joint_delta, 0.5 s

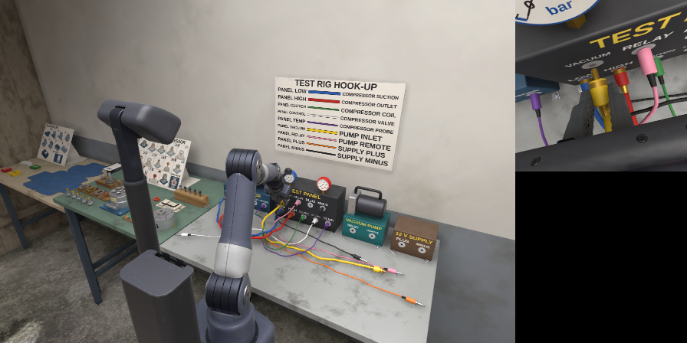R joints -14 34 78 -11 39 22, 639 120 935, 50 0 -86, -1 -100 -1, 19. Torso joints 410. Base. Camera -466 -441 1643, 77 49 -41, 52 -85 -3

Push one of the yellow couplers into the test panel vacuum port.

R504515476503507492481 B500500500
